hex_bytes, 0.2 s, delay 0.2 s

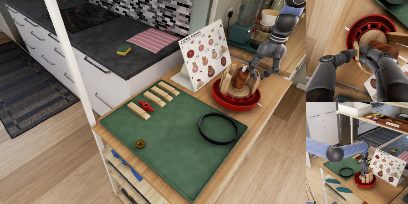R 517 572 781, -5 100 -1, -96 -4 27, 10, tips 0 -17 176, 15 15 177, -15 17 177. Base. Camera 736, -1 69 72, 100 1 0

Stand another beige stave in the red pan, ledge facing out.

84D83667D7FE7F66C5CC780075A8018008AA80280089F802800800800
